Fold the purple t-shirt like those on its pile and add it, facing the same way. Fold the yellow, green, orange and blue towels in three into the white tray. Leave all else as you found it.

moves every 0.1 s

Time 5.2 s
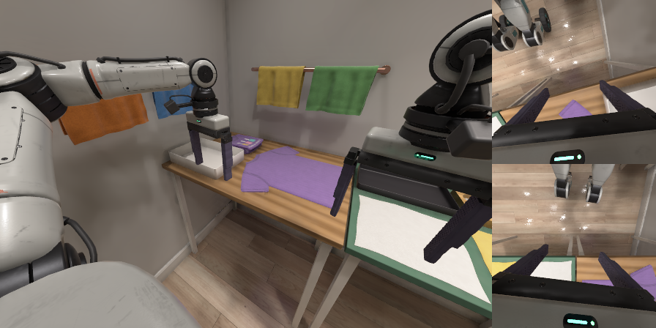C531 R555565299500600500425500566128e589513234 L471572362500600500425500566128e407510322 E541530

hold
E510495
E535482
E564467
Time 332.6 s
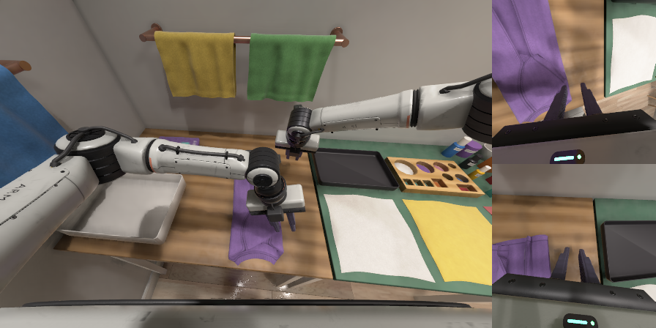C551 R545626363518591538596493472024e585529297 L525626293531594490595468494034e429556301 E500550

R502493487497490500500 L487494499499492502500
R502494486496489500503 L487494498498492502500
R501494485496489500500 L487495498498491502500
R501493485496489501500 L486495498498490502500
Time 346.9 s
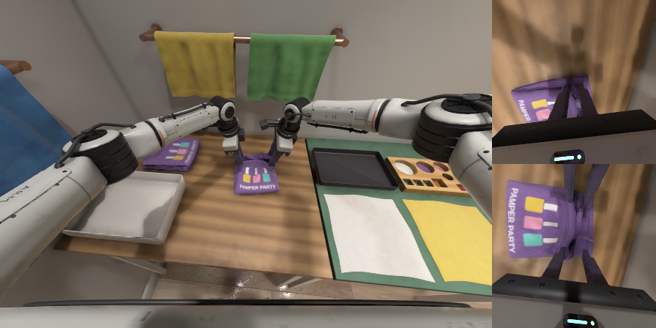C551 R523634367484597516507485599043e576541300 L491634367518598512502487599035e432557301 E500550

R500500500500500500532 L501500500500500500540
L501500500500500500530
hold
hold
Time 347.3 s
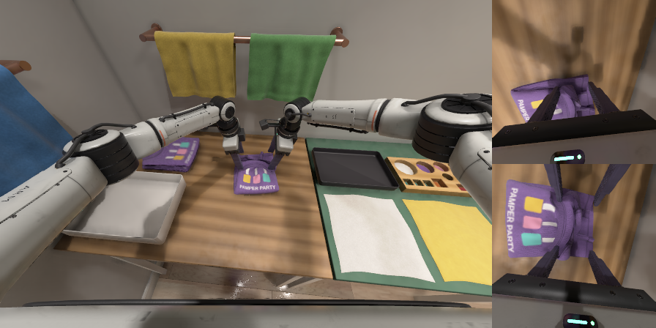C551 R523634367484597516507485599075e576541300 L492634367518598512502487599074e433557301 E500550

hold
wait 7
R498500498 L501501499
R496500497 L503501498501500499500
R497500501501500499500 L503501502502500499500
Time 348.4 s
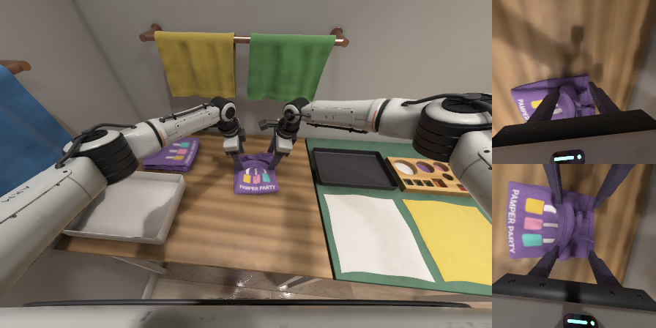C551 R522634366484597516507485599075e576541300 L492634367518597513502487599074e432557301 E500550

R499500507503500499486 L500501508502500499487
R501500513503501500500 L500500512503500500500
R502501516503501500479 L501500514503500500480
R501501516503500500500 L501500515503499500500
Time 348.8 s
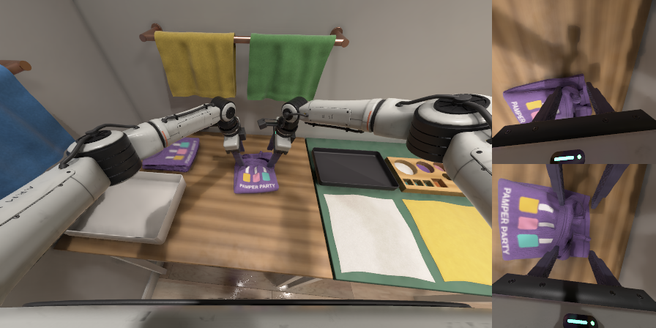C551 R522634371485597519508482598074e574542301 L492634371519597516502483599054e435557301 E500550

R500500516504500500473 L500500515504499499493
R500499515505501499500 L500499515505499499500
R501500515505501499495 L501500515505499500494
R500500516504501500500 L501500516504499500500
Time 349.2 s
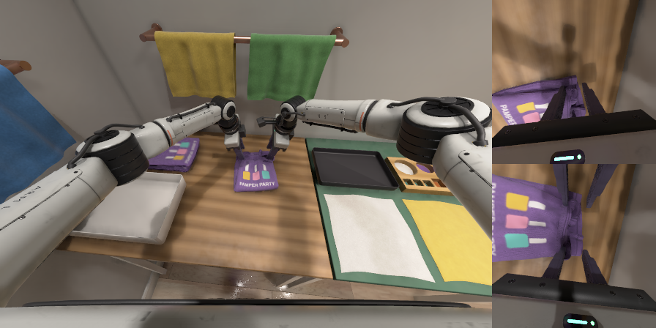C551 R523634378486596526508475597042e571543302 L493634378519595523500477597041e438557301 E500550

R501501517503501500495 L501500516504499500496
R501500517504501500500 L501500516504500500500
R500500516504501500500 L501500515503500500497
R501500512503500499500 L500499511503499499500
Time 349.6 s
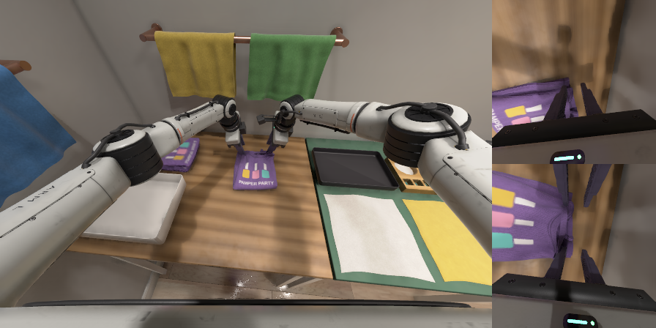C551 R523634385486594531510470595037e566546302 L493634385520594527499472596034e446556301 E500550

R500499507503500499500 L500499507503499500500
R500494504 L498496504503499500500
R501491502502501500497 L500491502
R501488501502501500497 L498488501502500500500
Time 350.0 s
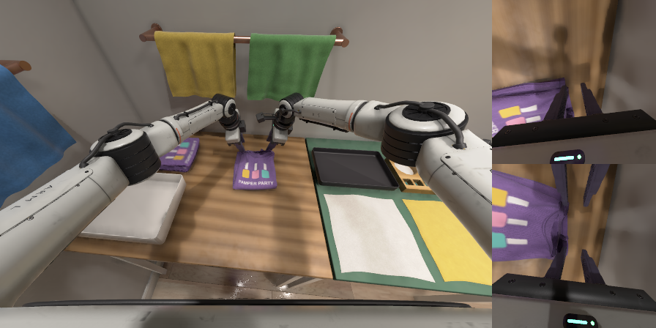C551 R523632387487593534510467594037e567544302 L493632387520593531498469595034e444556301 E500550

R500487500502500500497 L499486501502500500500e485492502
R500485501502500500500 L499485500502500500500
R501486500502500500500 L499486500
R501491500 L499492500501500500500
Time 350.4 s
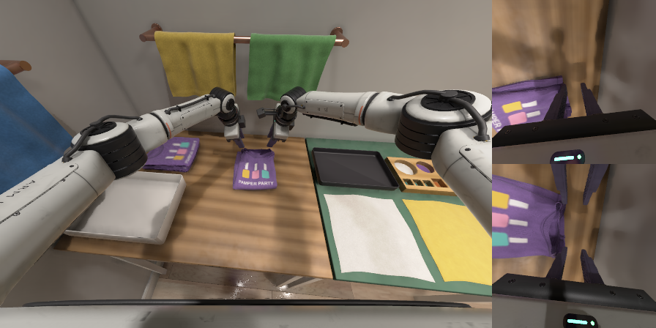C551 R523625387488592537510464593034e570540302 L492626387520592534498466594034e438553302 E500550

R500498500
hold
hold
hold
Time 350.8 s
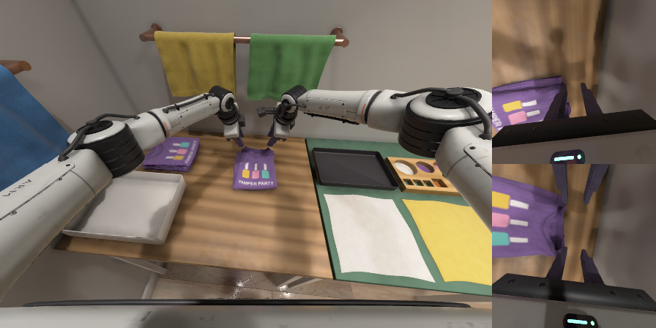C551 R523625387487592537510464593034e570539302 L492625387520592534498465594034e437553302 E500550

hold
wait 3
R503497497499504502500 L497497498500504501500
R507494494498508504500 L494495496500508502503
R509492493497509504500 L492493496501509502500
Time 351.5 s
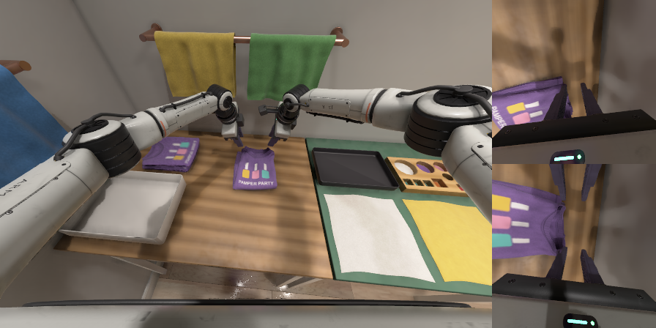C551 R525623386487592537517465592034e573538301 L491624386520592533504465594034e435552302 E500550

R509492493497510505503 L492494495501510502500
R508492493497511505500e511490497 L493494495501511503500e492499501
R508493493496510505500e510490497 L493494495501511503500e488494500
R507495493496511506500 L494495494501512503500e489495501
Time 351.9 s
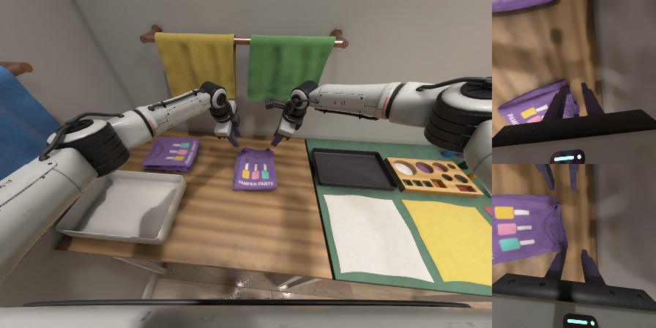C551 R528620383486593534533472590037e578534300 L488621384522592532521464591037e429551302 E500550

R506496493496512506500 L494496495500512503500e493498500
R503496494496512505500 L497497496501513503500
R501499494496512505500 L498499496502513503500
R500500495497513505500 L500500495501513503500
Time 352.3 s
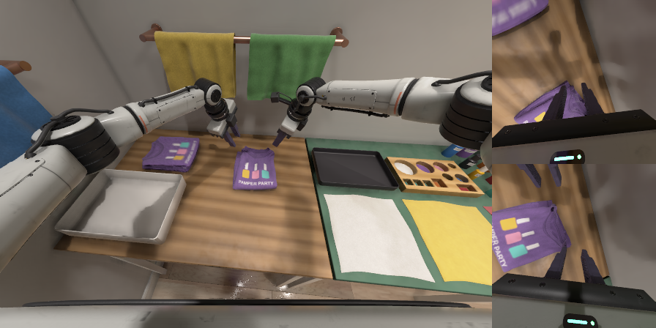C551 R530619380484593532552481583037e581533299 L486620382523593529540464584037e426550302 E500550

R499500495497514505500 L500500495502514504500
R499500495496514505500 L500500496502515504500
R500500496496514505500 L500501496502514504500
R500500497496514505500 L501500496502514504500
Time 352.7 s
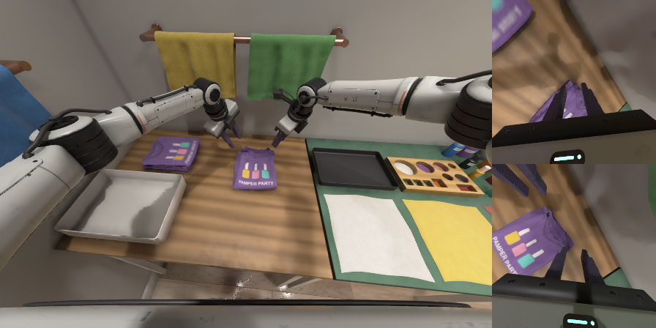C551 R530619378483594531570490570037e582532299 L486620380524593526560464572037e425550302 E500550

R499500496496514505500 L501500496503515504500
R499500496496514505500 L501500497503515503500
R499501496496514505500 L501500496502515503500
R499501496496514505500 L501500496502515504500
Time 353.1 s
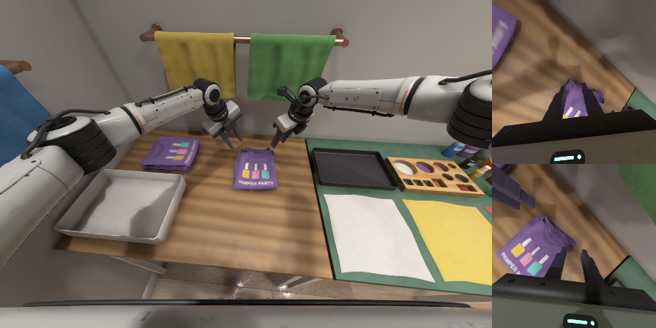C551 R529619376482594528585500553037e582532299 L486620378525594525577466554037e425551302 E500550

R500501496496514505500 L502500497502514504500
R500501496496514505500 L502500497502514504500
R499501496496513505500 L502500497502514503500
R498501496496513504500 L502500497502514503500e501496501
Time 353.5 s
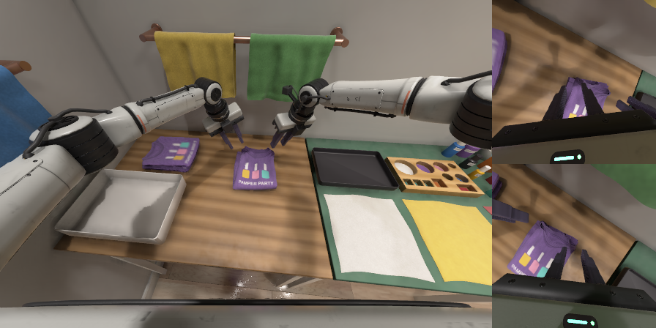C551 R529619375481594527594509534037e583532298 L487620377525594522589469534037e425550302 E500550

R497502496496513503500 L502501497502514504500
R495503496496513503500 L503502497502513504500
R495504497496512503500 L503504496502512503500
R495505497496512502500 L503505496502512503500
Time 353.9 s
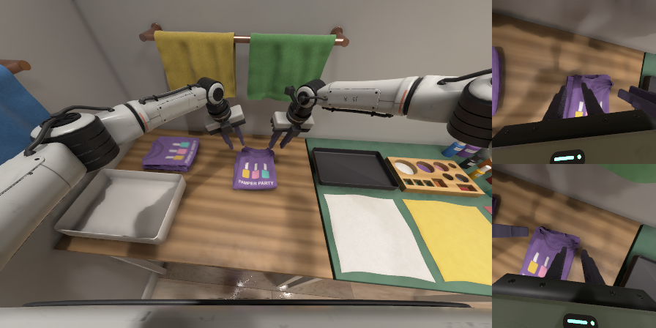C551 R528620373481595525598515516037e582531299 L488620376524595520595473517037e427549302 E500550

R494506497497511502500 L504506498502512503500
R493507498497511502500 L505507498502512503500
R494509498497510502500 L504508498502510503500
R494514499498506501500 L504514499501506503500
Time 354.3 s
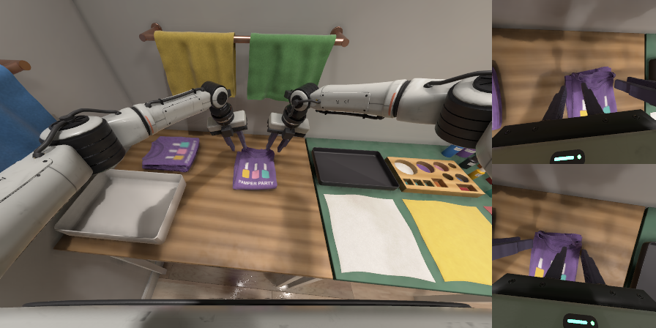C551 R525623372482596523598519496037e579533300 L490623374523595519597478496037e429551302 E500550

R494518499499502500500 L505518500501503503500
R497513499 L504512500
R499503500500500500500
L499500500
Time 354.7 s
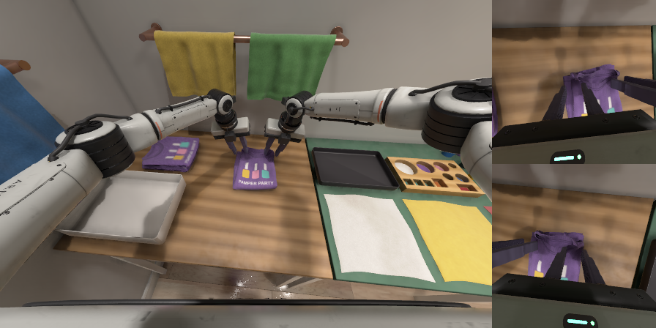C551 R523628371483596522598519494037e576536300 L492629374521596519598480494037e432553302 E500550

R499500500
hold
hold
R501503501 L500503500
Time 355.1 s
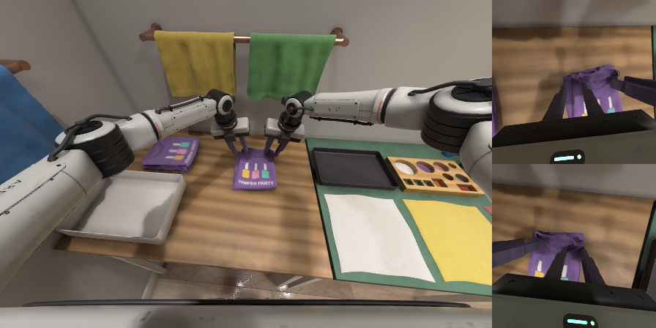C551 R523628372483596522598519494037e576536301 L492629374521596519598480494037e432553302 E500550

R501507501 L500507501
R500510501 L501510501
R500511501 L500511501
R500511501 L500511501
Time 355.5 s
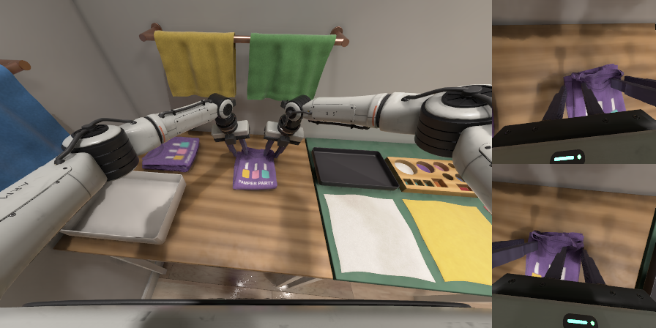C551 R523632372483596522598519494037e575538301 L491633375521596519598480494037e434555302 E500550

R500511500 L501511501
R500510501 L501509501
R501508501 L500508501
R500505500
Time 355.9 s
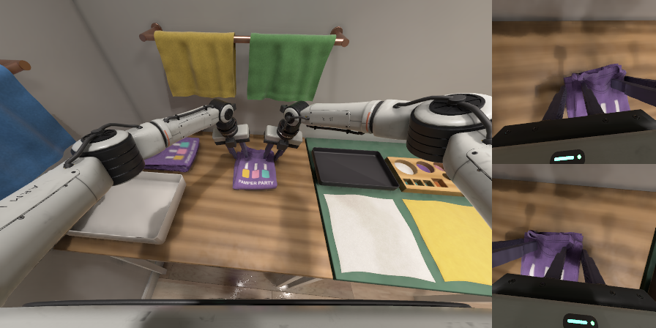C551 R523637372483596522598519494037e574541301 L492637375521596519598480494037e436557301 E500550

L500502500
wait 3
L500501500
R500502501 L500502500
hold
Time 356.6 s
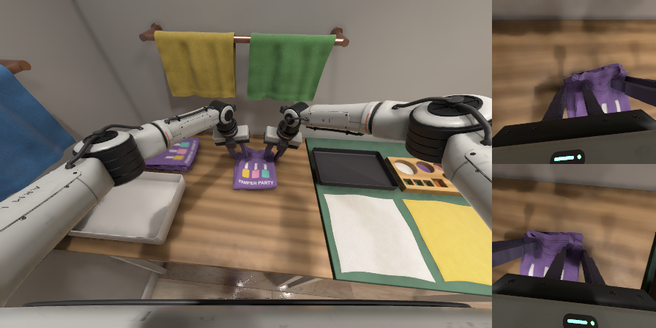C551 R523637373483596522598519494037e574542301 L492637375521596520598480494037e436557301 E500550

R499502500 L501502500
R500502501
R500502501 L500502500
R500502501
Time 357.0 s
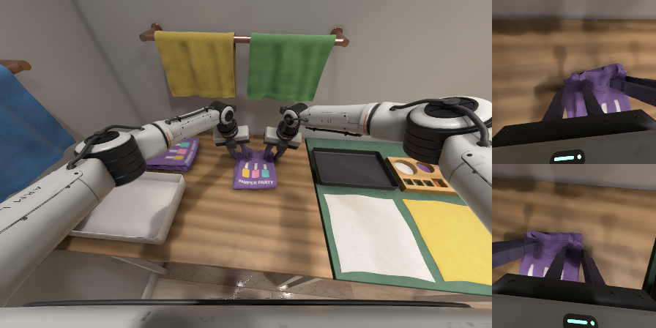C551 R523638373483596522598519494037e573542301 L492638375521596520598480494037e437558301 E500550

R500503500 L500502500
hold
hold
R500503501 L500503501
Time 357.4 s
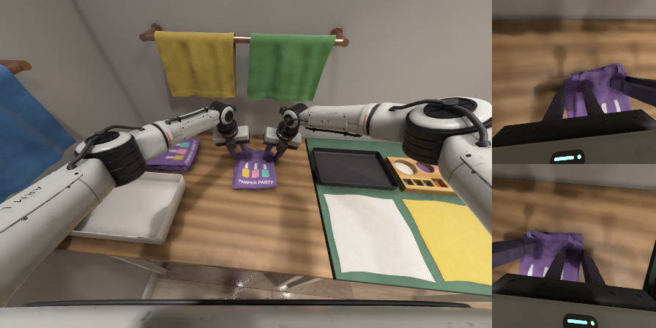C550 R523638373483596522598519494037e573543301 L492638375521596520598480494037e437558301 E500550

hold
hold
L500502500
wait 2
R500503500500500500496 L500503500500500500494
hold
R500503500500500500496
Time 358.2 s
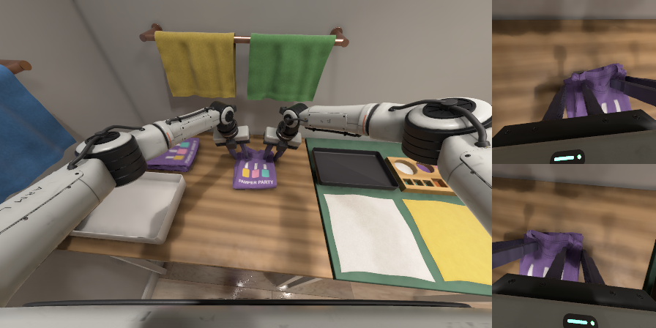C550 R523638373483596522598519494033e573543301 L492638375521596520598480494037e437558301 E500550

hold
R500504500
hold
R500504500500500500495 L500503501500500500497
R499504500500500501500 L501503501500500499500
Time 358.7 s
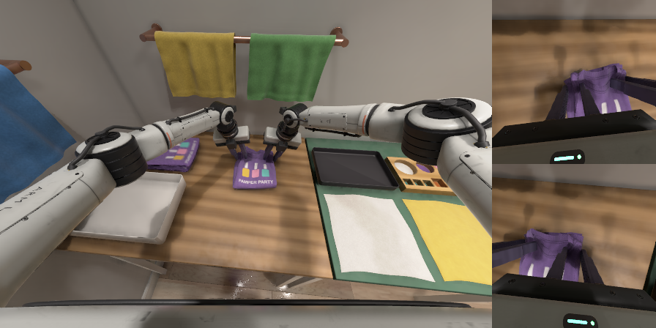C550 R523638373482596522598519494033e573543301 L492638376521596520598480493029e437558301 E500550

R498504500500500502490 L502502500499500498494
R498504500500500503500 L502503500499500497500
R498504500500500503496 L502503500500499497496
R497504500500500503500 L502502500500500497500
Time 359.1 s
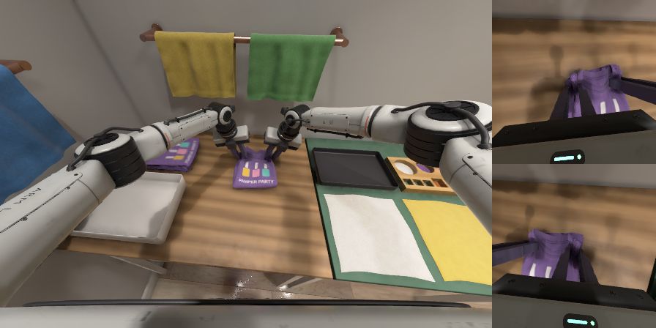C550 R522638373478595523597523494021e574544301 L493638375525595519597476494020e436559301 E500550

R497503500500500503495 L502503501500500497495
R497503500500500503500 L503503501499500497500
R498504500500500503495 L502503500499500497495
R497504500500500504500 L503503500500500497500
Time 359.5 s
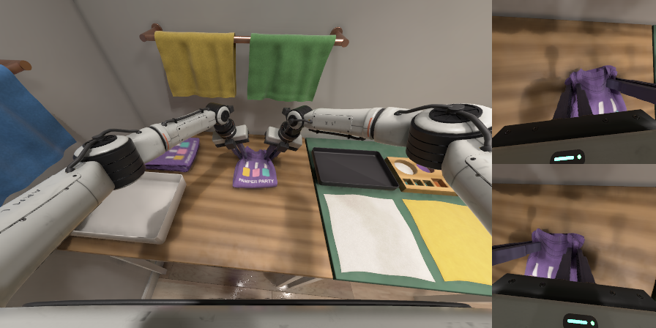C550 R521638373474594523596528494013e576545300 L494638376530594519596471494012e435560301 E500550

R497503499500500503496 L502503500500500497496
R497504499500500503500 L503503500499500497500
R497504500499500503497 L502503500499500497496
R497504500499500503500 L503503500500500497500
